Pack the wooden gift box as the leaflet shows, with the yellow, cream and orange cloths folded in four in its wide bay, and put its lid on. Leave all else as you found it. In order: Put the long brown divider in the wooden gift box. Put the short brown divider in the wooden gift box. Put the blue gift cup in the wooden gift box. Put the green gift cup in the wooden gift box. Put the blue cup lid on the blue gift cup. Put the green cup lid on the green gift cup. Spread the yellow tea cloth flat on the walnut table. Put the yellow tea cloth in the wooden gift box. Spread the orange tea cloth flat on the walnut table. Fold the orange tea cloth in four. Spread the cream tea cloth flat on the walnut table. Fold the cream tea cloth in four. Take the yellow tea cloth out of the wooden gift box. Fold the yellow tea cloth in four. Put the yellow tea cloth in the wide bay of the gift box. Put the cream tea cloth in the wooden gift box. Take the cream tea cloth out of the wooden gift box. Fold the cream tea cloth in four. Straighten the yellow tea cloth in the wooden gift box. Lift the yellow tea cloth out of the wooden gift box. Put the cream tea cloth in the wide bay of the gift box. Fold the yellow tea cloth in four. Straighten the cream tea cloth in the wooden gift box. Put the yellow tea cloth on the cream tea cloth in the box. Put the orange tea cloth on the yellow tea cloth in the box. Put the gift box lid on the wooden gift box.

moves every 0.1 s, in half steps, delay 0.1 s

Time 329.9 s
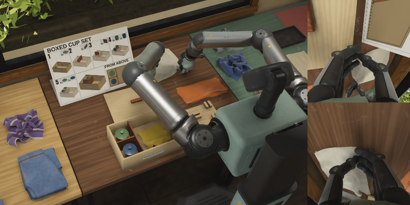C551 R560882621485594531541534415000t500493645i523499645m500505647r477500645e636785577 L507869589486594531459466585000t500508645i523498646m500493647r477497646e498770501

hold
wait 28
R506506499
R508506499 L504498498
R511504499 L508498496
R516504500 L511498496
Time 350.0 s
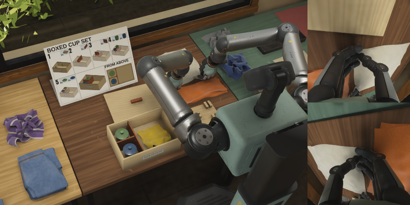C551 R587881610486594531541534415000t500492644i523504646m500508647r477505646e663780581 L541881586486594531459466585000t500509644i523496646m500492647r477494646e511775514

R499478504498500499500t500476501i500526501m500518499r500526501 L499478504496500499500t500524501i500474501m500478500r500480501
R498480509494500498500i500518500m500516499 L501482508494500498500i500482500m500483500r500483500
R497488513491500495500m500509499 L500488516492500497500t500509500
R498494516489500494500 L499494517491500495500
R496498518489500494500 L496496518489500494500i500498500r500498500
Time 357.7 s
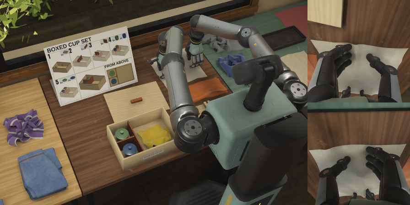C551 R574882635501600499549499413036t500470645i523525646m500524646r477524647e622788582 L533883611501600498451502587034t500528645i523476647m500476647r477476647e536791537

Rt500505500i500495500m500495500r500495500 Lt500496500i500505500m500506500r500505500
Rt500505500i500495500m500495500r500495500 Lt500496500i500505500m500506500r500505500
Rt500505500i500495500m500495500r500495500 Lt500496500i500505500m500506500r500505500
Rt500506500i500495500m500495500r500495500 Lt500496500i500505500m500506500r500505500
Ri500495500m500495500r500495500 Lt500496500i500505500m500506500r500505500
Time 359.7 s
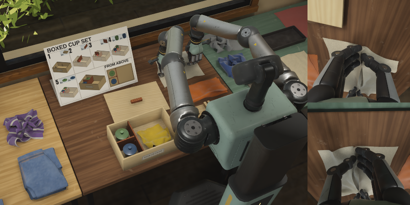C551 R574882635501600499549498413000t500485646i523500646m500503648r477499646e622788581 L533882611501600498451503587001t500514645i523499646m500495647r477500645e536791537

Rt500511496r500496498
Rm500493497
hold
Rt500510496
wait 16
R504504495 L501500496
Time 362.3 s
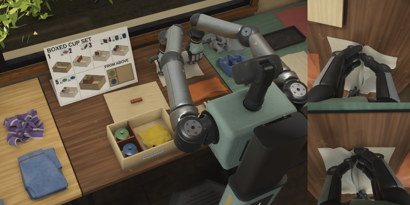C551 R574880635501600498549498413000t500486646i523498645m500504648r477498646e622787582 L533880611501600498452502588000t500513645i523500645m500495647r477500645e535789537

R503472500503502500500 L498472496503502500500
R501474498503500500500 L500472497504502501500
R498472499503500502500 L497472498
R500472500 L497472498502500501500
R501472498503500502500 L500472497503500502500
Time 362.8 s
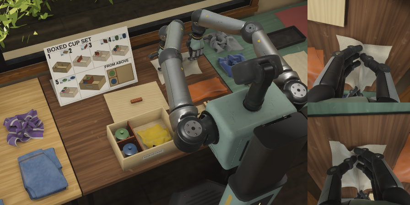C551 R574872635499600500548501412000t500486646i523497645m500504648r477498646e625781582 L532872612500600500453500588000t500512645i523500645m500495648r477500645e533783536

R500472500504500501500 L498474496503500502500
R500474500504500501500 L497474498504500501500
R498474499504500501500 L498474499504500501500
R499472502503502502500 L497472500506500502500
R500472500503502502500 L497472500
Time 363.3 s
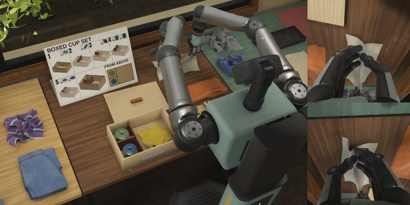C551 R574865636498600504547505412000t500486646i523497645m500504648r477498646e628776582 L532865613498600505453495588000t500512645i523500645m500495648r477500645e530777534

R500474500504500501500 L498474499503500502500
R500472503506500502500 L500472500505500504500
R499472502 L498472499
R497472500503500502500 L498472499504500501500
R497474500505500504500 L497472500506500502500
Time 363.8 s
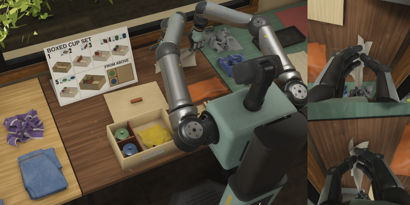C551 R573858638496600508547509412000t500486646i523497645m500504648r477498646e630772582 L531857614496600508453491588000t500512644i523500645m500495648r477500645e529772533

R500474500 L496474499
R502476501504500501500 L498476499503500502500
R499478502504500501500 L500478500503500502500
R500482500 L498482499
R500484497502500501500 L500486497502500501500
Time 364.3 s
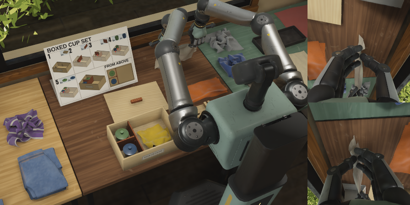C551 R573852639494599511547513413000t500486646i523497645m500504648r477498646e632769581 L531851615494599511453488587000t500512644i523500645m500495648r477500645e529769532

R500488497 L500488497
R501492498502500501500 L500490497503500500500
hold
L498498496
R500498497
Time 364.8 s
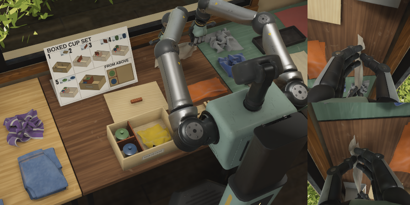C551 R573850639493599512547514413000t500486646i523497645m500504648r477498646e633768581 L531850615494599512453486587000t500512644i523500645m500495648r477500645e528767531

hold
hold
R501498496
hold
hold
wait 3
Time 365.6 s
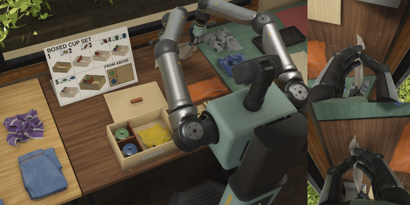C551 R573850639493599512547514413000t500486646i523497645m500504648r477498646e633768581 L530850615494599512453486587000t500511644i523500645m500495648r477500645e528768531

hold
hold
hold
hold
hold
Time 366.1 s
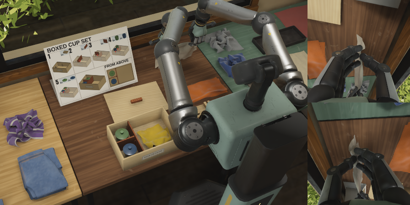C551 R573850639493599512547514413000t500486646i523497645m500504648r477498646e633768581 L530850615494599512453486587000t500511644i523500645m500494648r477500645e528768531

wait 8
R501502496 L501502496
R501504496 L502504494
R502508494 L501508493
R502510494 L501512493
R505514491 L503514490
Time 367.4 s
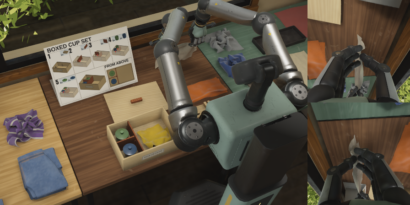C551 R573852638493599512547514413000t500486646i523497645m500504648r477498646e634769582 L531851615494599512453486587000t500511644i523500645m500494648r477500645e527768531

R506514487503500500500 L504514485502500501500
R508512483 L506514482
R509512482502500501500 L508512481502500501500
R509512482502500501500 L506512482
R508512483503500502500 L508512483503500500500
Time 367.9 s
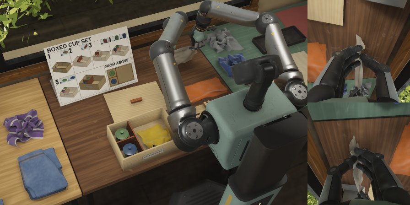C551 R574855636493599513547515413000t500486646i523497645m500504648r477498646e639769583 L532855612493599513453485587000t500511644i523500645m500494648r477500645e522768530

R507512485 L506514482504498501500
R506512482502500501500 L506512482
R508512481504500501500 L506512482503500502500
R509510482504500501500 L508512481
R508510483503500502500 L508512481503500502500
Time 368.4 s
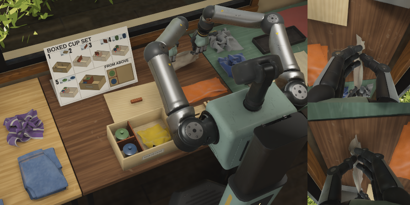C551 R576860631492598516547518413000t500486646i523497645m500504648r477498646e646771585 L534859607491598516453481587000t500511644i523500645m500494648r477500645e516768527

R508512483505500504500 L509512482504500501500
R509512482 L508512483504500501500
R508512481504500501500 L506512482504500501500
R508512483506500502500 L506514482505500504500
R508514483505500504500 L506514482505500504500
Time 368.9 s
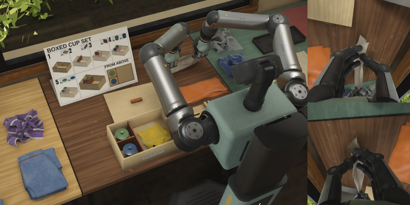C551 R578864627490597520546523414000t500487646i523497645m500504648r477497646e652772586 L536863603489597520454477586000t500511644i523500645m500494648r477500645e512769525

R508514483505500504500 L508512481506500502500
R506514482506500502500 L508512481506500502500
R506512482506500502500 L508512483504500501500
R508512483505500504500 L507514485506500502500
R508512483505500504500 L508514483505500504500
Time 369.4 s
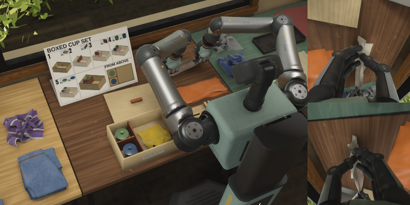C551 R580868623487596525545528416000t500487646i523497645m500504648r477497646e657774587 L538867599487596525454472584000t500511644i523500645m500494648r477500645e509770524

R508514483506500502500e510502500 L508514481505500504500
R508514483506500502500 L506514482506500502500
R506512482506500502500 L506514482506500502500
R506512482505500504500 L506514482505500504500
R508512483506500505500 L505514484505500504500
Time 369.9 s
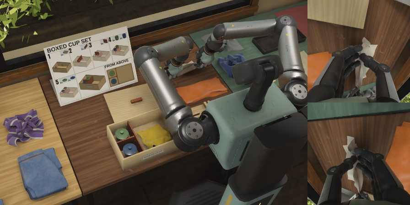C551 R582872619484594530545534417000t500487646i523497645m500504648r477497646e661775587 L540871595484594530455466583000t500511644i523500645m500494648r477500645e507772524

R508514483508500503500 L508512483506500502500
R508514483506500502500 L508512483506500502500
R508512483505500504500 L505512484508500503500
R506512482505500504500 L505514484508500503500
R506512482506500502500 L508514483506500502500e505504504
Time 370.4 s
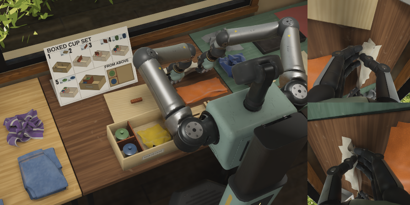C551 R584876615481592535543540419000t500487646i523497645m500504648r477497646e665778587 L542875591481592535457460581000t500511644i523500645m500494648r477500645e506773524

R508512483508500503500 L508512483505500504500
R508510483 L505510484505500504500
R507508485505500504500 L506510487506500502500
R506506487 L504508488506500502500
R504506488504500501500 L503506490503500502500
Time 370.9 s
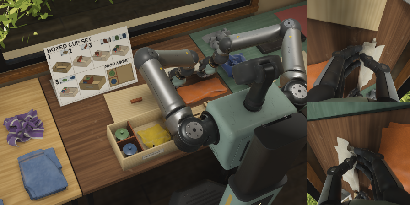C551 R586879611478589540542545421000t500487646i523497645m500504648r477497646e667780587 L544879588479589540458455579000t500511644i523500645m500494648r477500645e507774524

R502504491 L502504491
R501502493 L502502494502500501500
hold
R501498498502500501500
hold
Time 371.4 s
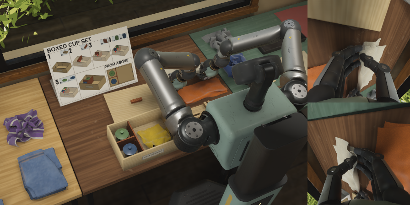C551 R587880610478588541542547422000t500487645i523497645m500504648r477497646e667781587 L544880587478588541459453578000t500511644i523500645m500494648r477500645e508775525

R500498497
R500498497
hold
R498498499 L498498499
L497498500
hold
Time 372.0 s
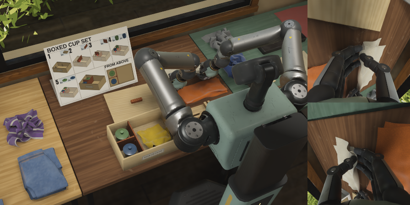C551 R587880610478588541542547422000t500487645i523497645m500504648r477497646e667781587 L544880587478588541458453578000t500511644i523500645m500494648r477500645e508774525

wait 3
Rt500508497i500501500m500494497r500501500 Lt500495498i500499500m500506497r500499500
Rt500503498i500508501m500501498r500508501 Lt500500499i500493501m500500498r500493501
Rt500498499i500516502m500509499r500516501 Lt500505501i500487502m500492499r500487502
Rt500495500i500517502m500511499r500517501 Lt500507501i500485502m500490499r500486502
Ri500513501m500511500 Lt500507501i500489501m500490499r500489501
Rm500506500 Lt500504501m500494500r500494500
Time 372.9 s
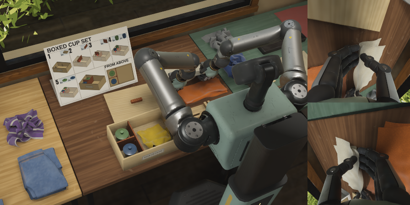C551 R587880610478588541542547422009t500485645i523512647m500512647r477512646e667781587 L544880587478588541458453578010t500515645i523488647m500487647r477488647e508775525

Rt500498500 Lt500502500m500498500
hold
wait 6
R500494497 L501494498
R500490497498500499500 L501490498
R500486497 L500486497498500499500
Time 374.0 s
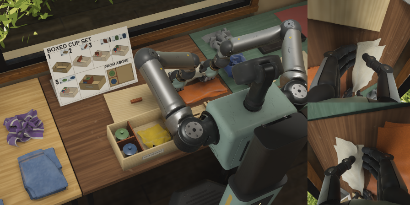C551 R587880610478588541542547422016t500483645i523516647m500516647r477516647e667780587 L544879587478588541459453578016t500518645i523484647m500484647r477484647e508774525

R500484497498500499500 L500482497
R498482499497500498500 L500478497497500498500
R499478502497500498500 L499478502495500496500
R498478503497500498500 L495480506
R495480506497502498500 L493482509496502499500
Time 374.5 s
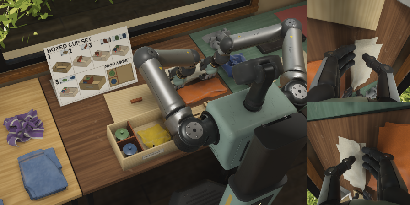C551 R586875610479590539542544421016t500483645i523516647m500516647r477516647e667777587 L544875588480590539458456579016t500518645i523484647m500484647r477484647e507771523

R494484508494502498500 L490484513494502498500
R491486511494502498500e486488499 L489486517495502496500
R490488515495502496500 L488490519495502496500
R491488518495502496500 L488490519494504498500
R490492515494502498500 L489492517494504498500
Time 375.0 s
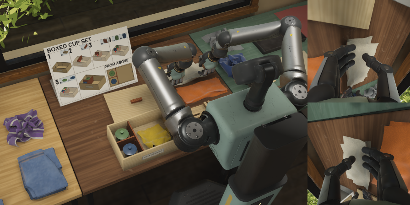C551 R584871614482592535542539418016t500483645i523516647m500516647r477516647e664775586 L541871592483592534458461582016t500518645i523484647m500484647r477484647e506770522

R493492512494504498500 L492492517497502498500
R495492509 L493492512497502498500
R494492508498502499500 L494494508
R495494506498500499500 L495494506498500499500
R498496503498500499500 L496496505
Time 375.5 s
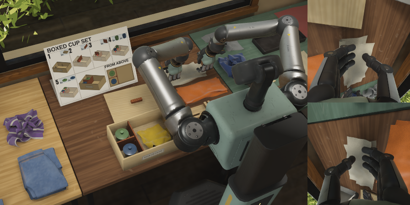C551 R583870617485594531541535416016t500483645i523516647m500516647r477516647e661774586 L539870596485594531459465584016t500518645i523484647m500484647r477484647e506770523

hold
R498498499
hold
hold
R500500500t500502500i500498500m500498500r500498500 L497500500t500499500i500503500m500502500r500502500
R498500503t500505500i500494500m500495500r500495500 L496500502t500495500i500506500m500505500r500505500
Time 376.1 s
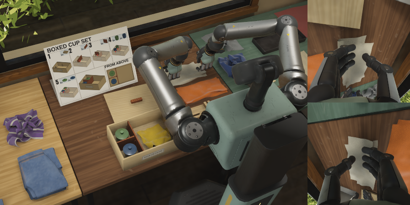C551 R582870618485594531541534415016t500483645i523516647m500516647r477516647e661774587 L539870597485594531459466584016t500518645i523484647m500484647r477484647e507770523

R497502508r500495500 L495502506
R495502509t500505500i500494500m500495500r500494500 L495502509t500495500i500506500m500505500r500505500
R493502512t500505500i500494500m500495500r500494500 L493504512t500495500i500506500m500505500r500505500
R493502515t500505500i500494500m500495500r500494500 L492504514t500495500i500506500m500505500r500505500
R493504515t500505500i500495500m500495500r500494500 L490504515t500495500i500505499m500505500r500505500
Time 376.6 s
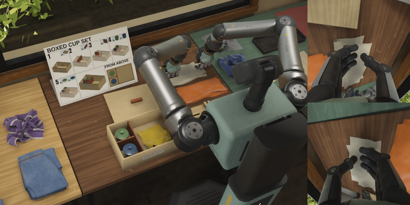C551 R581871621485594531541534415003t500489645i523509647m500509647r477509647e659775587 L537871600485594531459466584003t500512645i523492647m500490647r477490647e508772524

R492504517t500503500i500499500m500498500r500499500 L490502515t500495500m500505500r500505500
R492504517t500504499i500497499m500497499r500497499 L493504515t500499500m500501500r500501500
R492504514t500507497i500495498m500495498r500496498 L493504515t500496498i500503499m500503499r500502499
R493504515t500508496r500495498 L492504517t500496498
R493504515t500503499i500498500m500497499r500499500 L490504515t500494497i500503499m500505498r500503499
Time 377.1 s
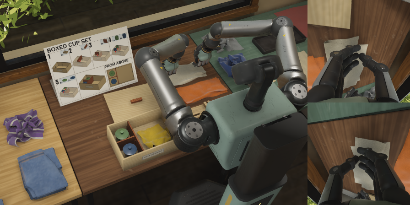C551 R579873626485594531541534415000t500493645i523503646m500507647r477503646e656777587 L535872605485594531459466584000t500508645i523496646m500493647r477495646e509774525

R492504517 L490504515t500497499i500501500m500503499r500501500
R492504517 L490504515e514504508
R493504515m500496499r500501500 L492504514
R493504515t500503499r500499500 L492504514
R493506512r500499500 L491508511
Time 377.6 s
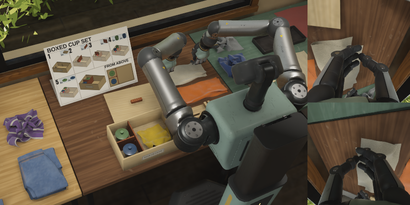C551 R577874631485594531541534415000t500493645i523502646m500507647r477503646e653779588 L533874610485594531459466584000t500508644i523498646m500493647r477496646e512776527

R493508509 L493508512
R495510509 L494510511
R497512508r500501500 L497512508
R498514506 L496514505
R498516503 L496516502
